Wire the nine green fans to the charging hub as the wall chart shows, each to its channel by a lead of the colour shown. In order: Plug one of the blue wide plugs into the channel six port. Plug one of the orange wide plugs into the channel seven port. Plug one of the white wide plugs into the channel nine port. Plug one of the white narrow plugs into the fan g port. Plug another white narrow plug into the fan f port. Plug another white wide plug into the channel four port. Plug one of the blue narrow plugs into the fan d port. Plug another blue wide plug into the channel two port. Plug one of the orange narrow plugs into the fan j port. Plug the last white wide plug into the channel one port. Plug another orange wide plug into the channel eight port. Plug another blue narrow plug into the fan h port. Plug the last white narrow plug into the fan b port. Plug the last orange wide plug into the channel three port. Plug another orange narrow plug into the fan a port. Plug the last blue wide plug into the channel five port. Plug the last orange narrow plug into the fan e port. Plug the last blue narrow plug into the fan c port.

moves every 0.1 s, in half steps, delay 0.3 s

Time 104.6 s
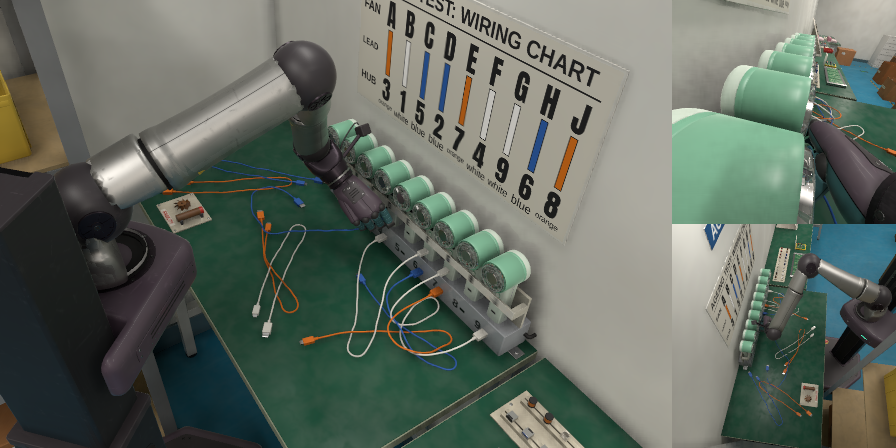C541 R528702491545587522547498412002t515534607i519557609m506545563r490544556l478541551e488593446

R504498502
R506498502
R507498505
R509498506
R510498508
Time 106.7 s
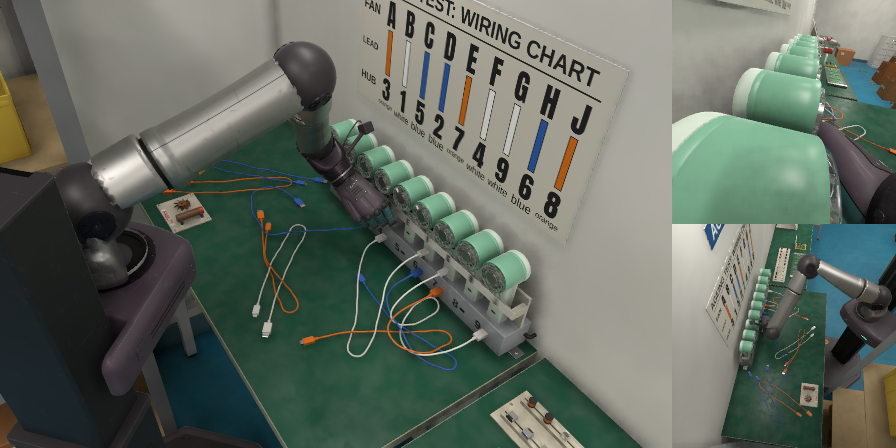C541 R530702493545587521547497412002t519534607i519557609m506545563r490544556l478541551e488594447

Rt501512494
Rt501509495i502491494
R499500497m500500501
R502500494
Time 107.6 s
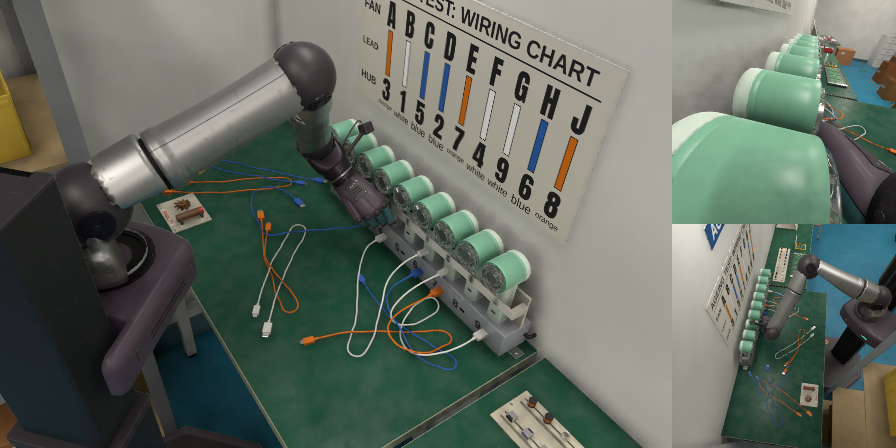C541 R530702493545587522547498412003t519533607i519556609m506545563r490544556l478542551e488594446

Rt502516492i503486491
Rt503518490i504484489
Rt502520489i504483488
R500500496t502518490i503485490
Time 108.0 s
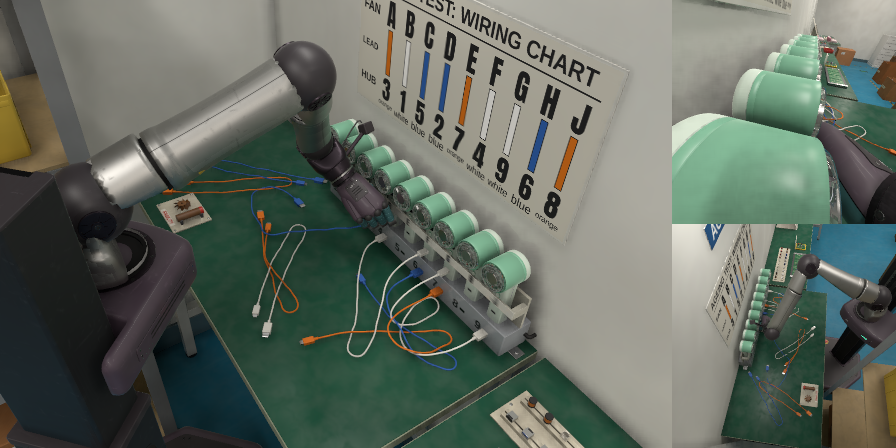C541 R530701493545587522547498412003t519533607i518556609m506545563r490544556l478542551e488594446

Rt501508496i502493496
Rt500499500i500501500
Rt500497501i499503500
Rt500495501i498505500
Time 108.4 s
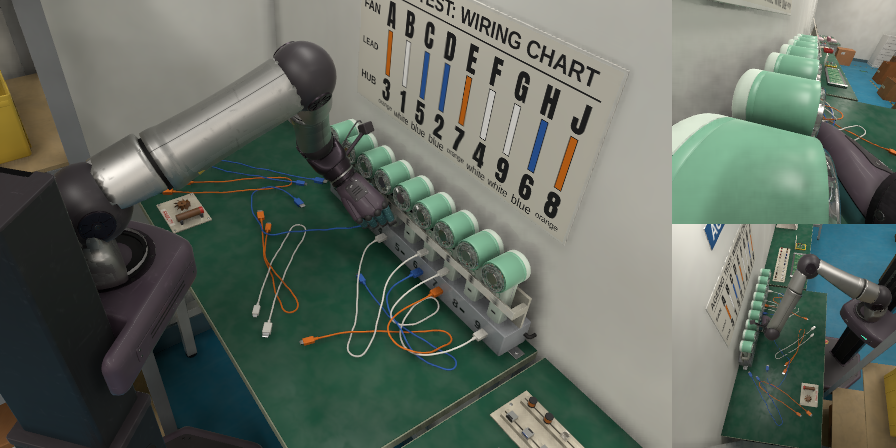C541 R530702493545587522547498412003t519533607i519556609m506545563r490544556l478542551e488594446

Rt499493498i498511499m500499504r500499502l500499501
Rt498492498m500499506r500498505l501497503
Rt498497499i499506499m500500506r500496505l501498506
Rt499501500m500500506r500499504l501499504
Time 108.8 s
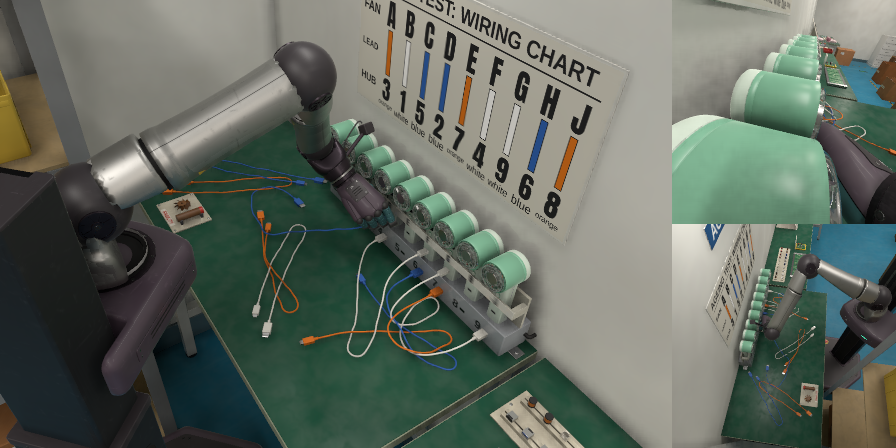C541 R530702492545587521547497412008t519529608i518560609m506545563r490544556l478542551e488594446

R491500494m500500505r500500504l500500502
R482502491502500501500t500502500m500499504r500501504l500500502
R476504486504498502500m500499503r500500502
R472506484r500500502
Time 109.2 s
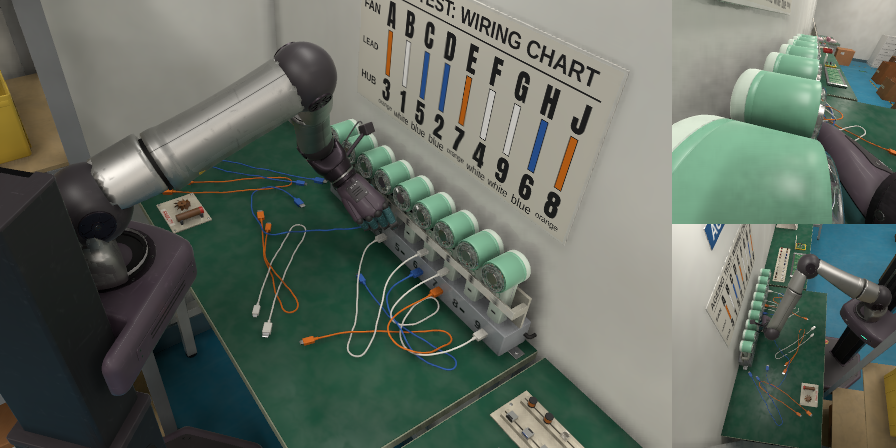C541 R530702492545587521547498412016t517526606i517568607m506544571r490541561l478540556e488594446

R477504487504498502500m500500501l500500502
R487502490
R493500495i500499500r500499501
Rl501499501
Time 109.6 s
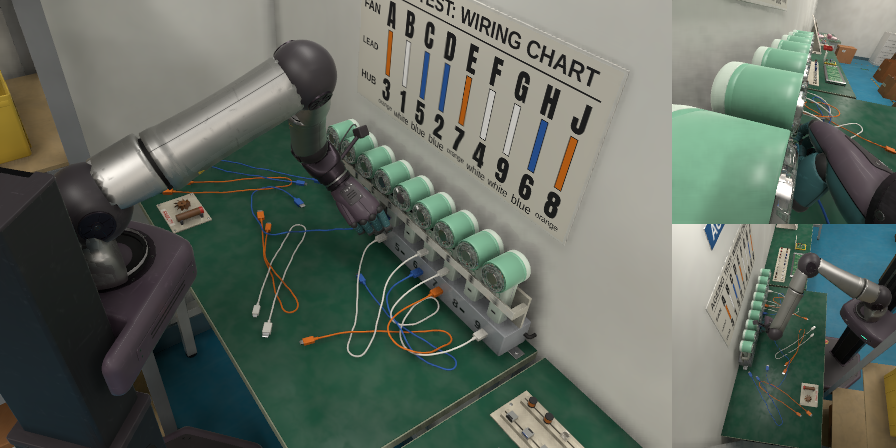C541 R526703490544587523548499412014t517527606i517568608m506543574r490541565l478540558e488593445

hold
Rt500502500i500498500
Rt500505500i500495500
hold
Ri501495500
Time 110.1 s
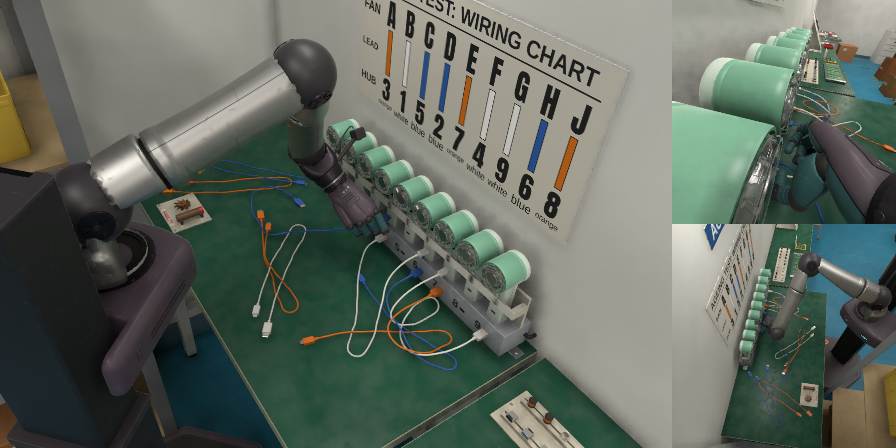C541 R525703490544587524548500412013t517527606i517567608m506543574r490540566l479539560e489592445

Ri501495500
Rt500501500i501495500
Rt500497500i500495500
Ri500495500
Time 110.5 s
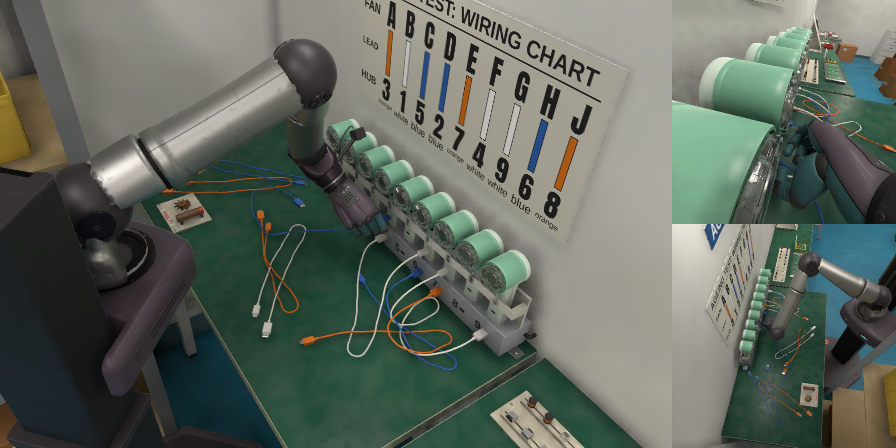C541 R525703490544587524548500412006t517532606i518562608m506543574r490540566l479539560e488592445

Ri500495500
Ri501495500
Rt500503499i500498499
Rt500501500i500499500
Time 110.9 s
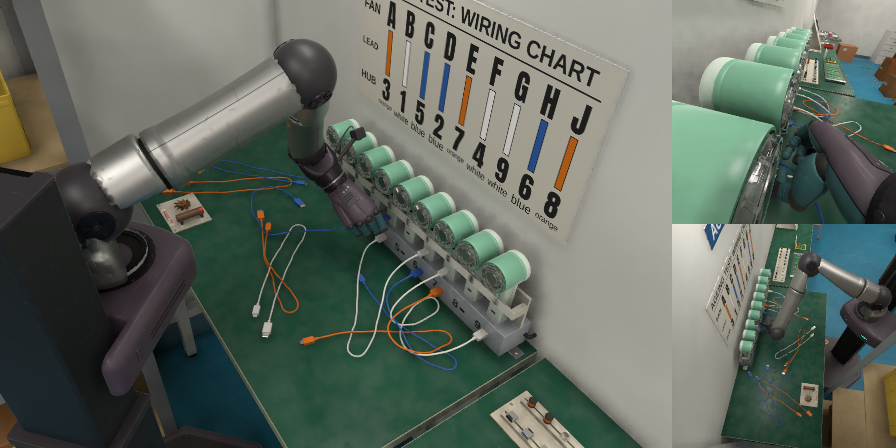C541 R525703490544587524548500412005t517530606i519556608m506543574r490540566l479539560e488592445

Rt500505500i500498500
Rt500504500
Rt500505500
Rt500504500i500497499
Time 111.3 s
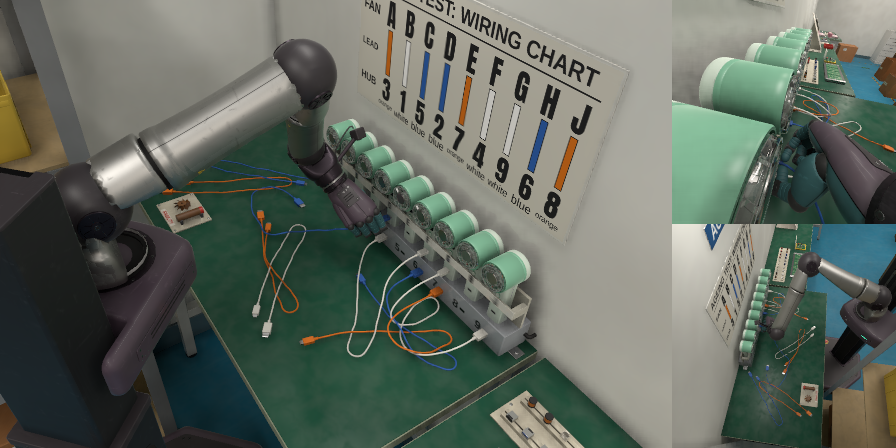C541 R525703490544587524548500412002t517531606i519553608m506543574r490540566l479539560e488592445

Rt500505500i501496498
hold
Rt500505500
R500498500t500504498
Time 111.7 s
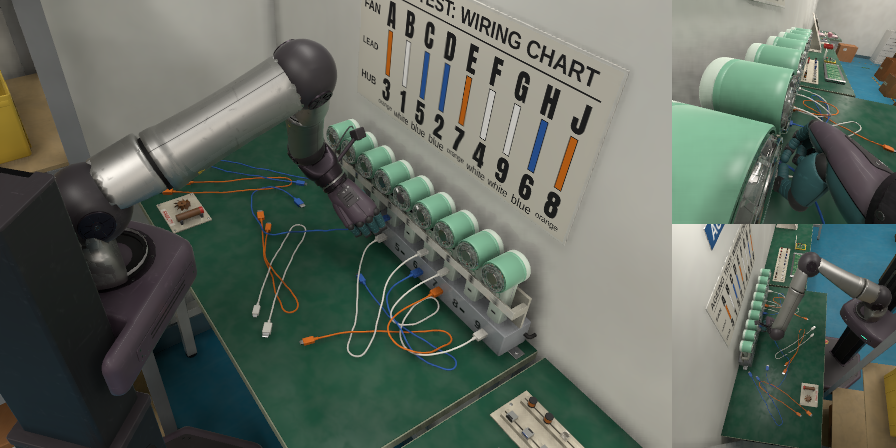C541 R525703490544587524548500412000t517536607i519551608m506543574r490540566l479539560e488592445

R502498501t501510494i502490493m500500497r500500497l500501498
R506498502t502517489i503484488l501500497
R506498502t503518488i504483487m500500497r500500497
R507498503m500500497r500500497l501500497
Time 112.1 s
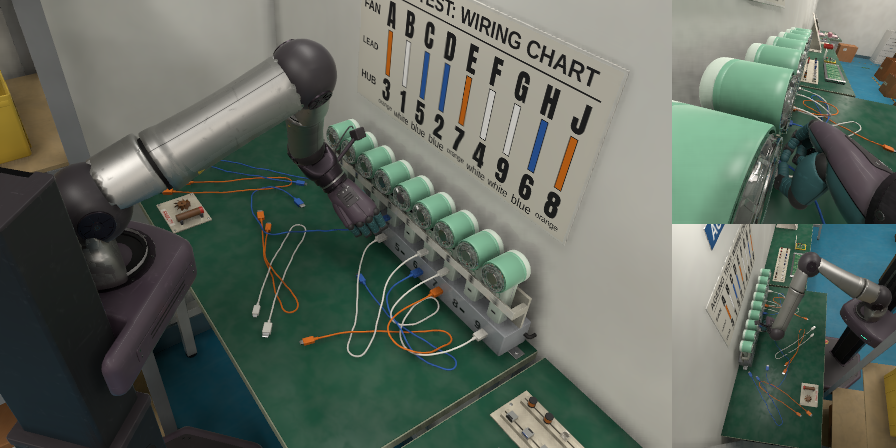C541 R525703490544587524548500412000t517538607i520551608m506543574r490540566l479539560e488592445

R507498503m500500497r500500497
R509498504m500500497r500500497l500500498
R511498505m500500497r500500497l500500498
R513498505m500500497l500500498
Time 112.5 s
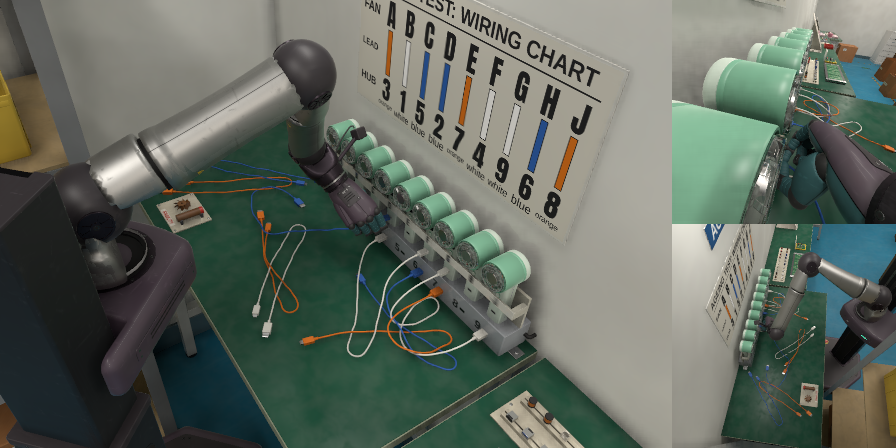C541 R526703490544587524548500412000t517538606i519550608m507544570r490540562l479539556e489593445

R513498505m500500497r500501497l500501498
Rm500500497l500501498
Rm500500497
Rm500501498r500501499l500501499
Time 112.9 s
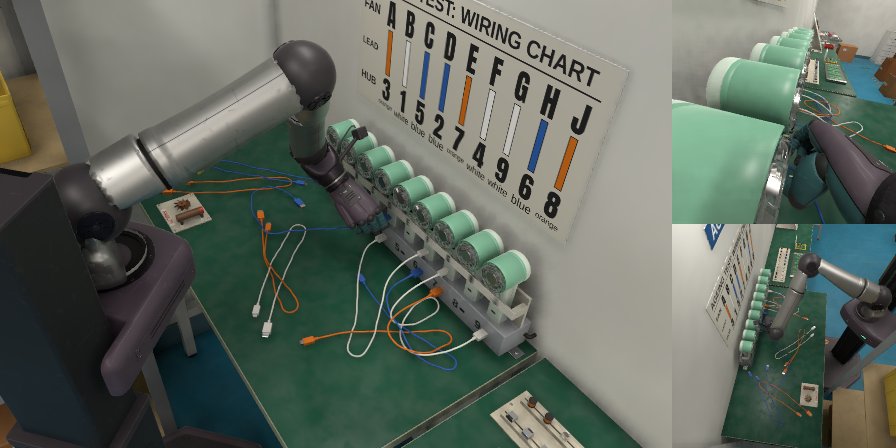C541 R526703491544587524548500412000t518538606i519550608m507544566r490540559l479539553e489593445

hold
Rm500501499r499501499l500501499
Rr499501499
Rr500502499
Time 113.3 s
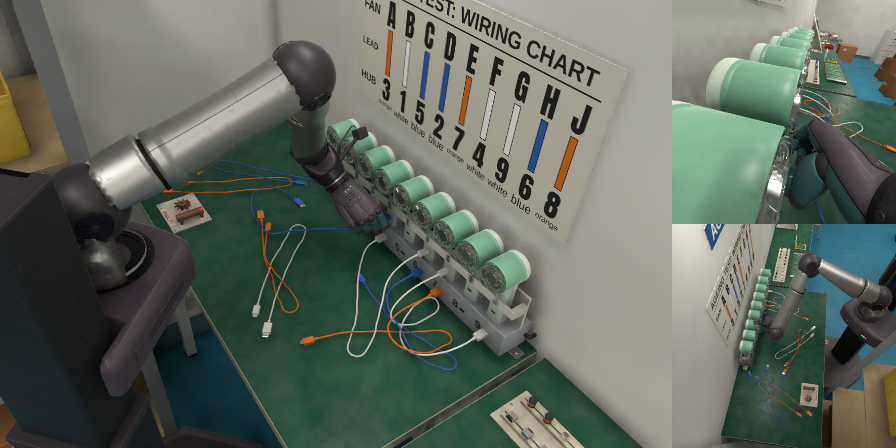C541 R526703490544587524548500412000t517538606i519550608m507544563r490541557l478541551e489593445

R504498502
R501498498i504484488r500501500
Rt502509494i502493493m500499503r500499502l500499501
Rt500497500i499508499m500499507r500498506l501498506
Rt500489501i498516500m500498509l501498505
Rt500487502i498517501m499500508r500499508
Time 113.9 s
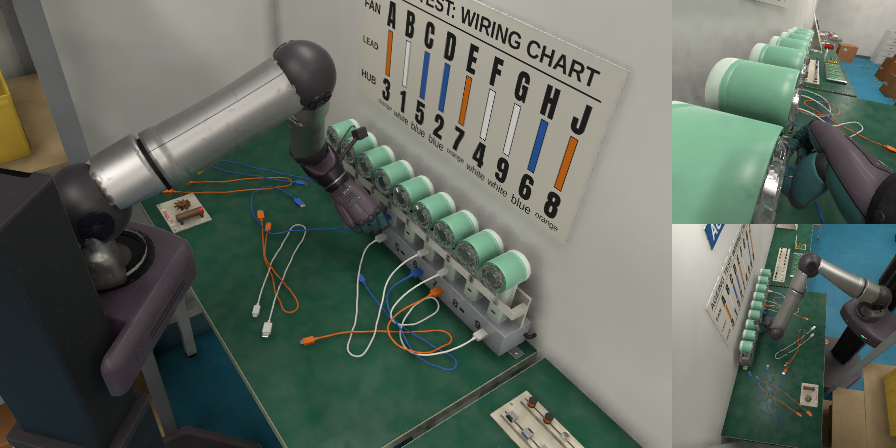C541 R526703490544587524548500412000t518538606i519550608m507545563r490543556l478542551e489593445

Rr500499505l500500502
R498498499t500494500i499504500m500501503r500499503
Rt500499500i500499500r500500501l500500502
R495494496m500500501
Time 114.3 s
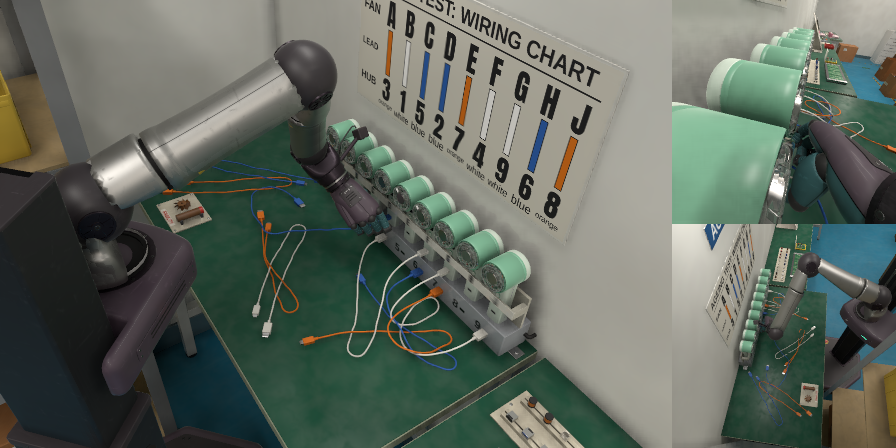C541 R527703490544587524548500412012t517528607i517566608m506543572r490541564l479539556e489593445

R487482490t500501500i500499500l500500502e500488489
R471470482
R446460467
R421460459499502502500i500499499
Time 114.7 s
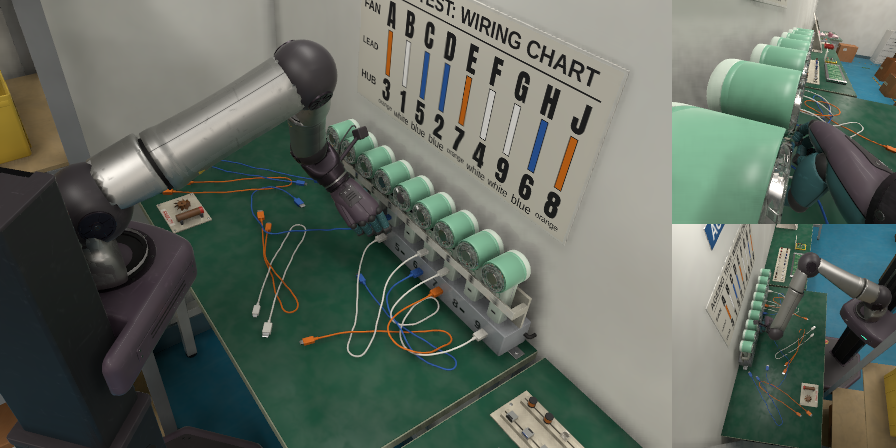C541 R526703490544587524548500412015t517526607i517567608m506544574r490540566l478539558e489593445

R394476470498510506500t500504498i501495498m500500499r500500499l501500500
R372498491494518509500t500501500i500499500m500499500r499500500
R359524518492526514500t500506498i501495498m500500498r500500499l501500499e484538560
R353540542491532518500t500499500i500500501m500500501r500500501l500500501
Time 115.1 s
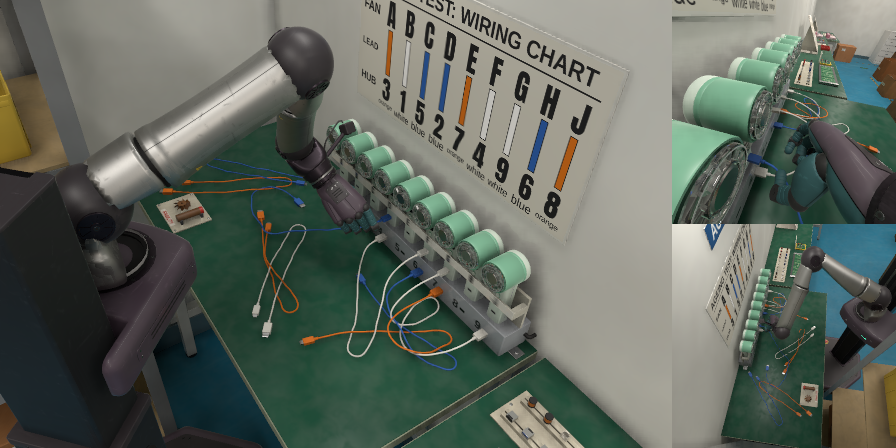C541 R518697486544587524547500412014t517527607i517567607m506544574r490540566l478539559e487587442

R354552557492538520500t500504499i500495499m500500499r500500499l500500499
R356556567493540523500t500498501i499502501m500500501r500500501l500500501
R360556568495540524500t500499501
R369552561495536522500
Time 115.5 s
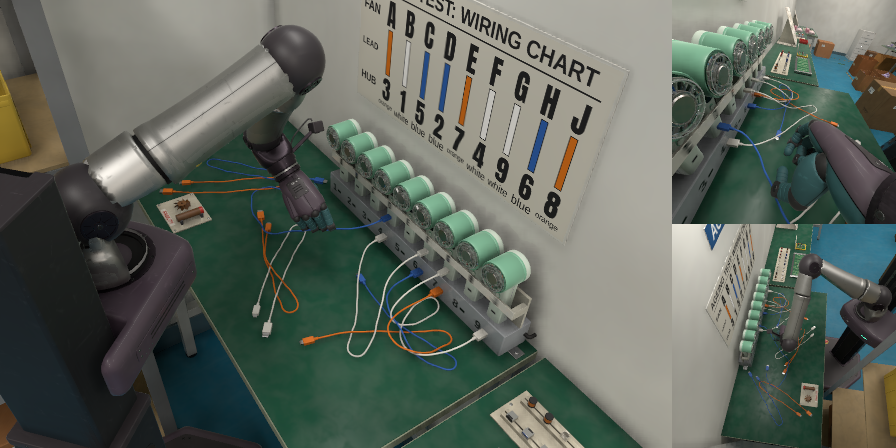C541 R495701489540591515534500406009t517530605i518563607m506543573r490540566l479539559e484589450

R392542549497530518500
R419530534498520514500
R454516518499512508500
hold
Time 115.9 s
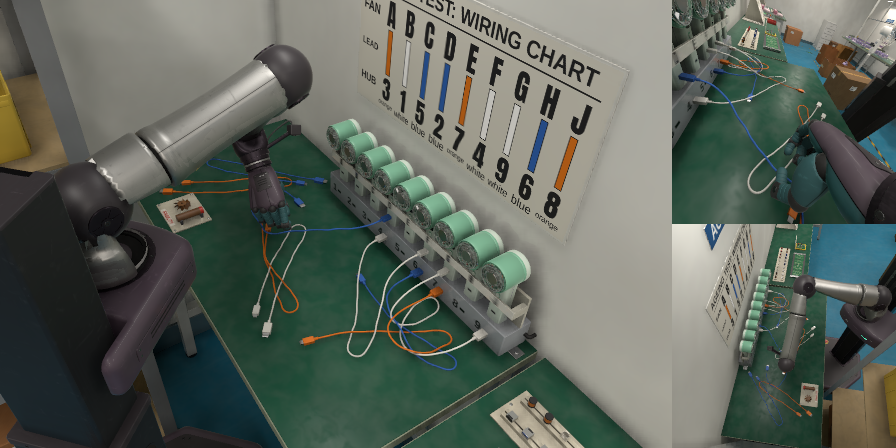C541 R473710499531595504513500401010t517529606i518565607m506543574r490540566l479539560e479603464

R493502501
hold
hold
hold
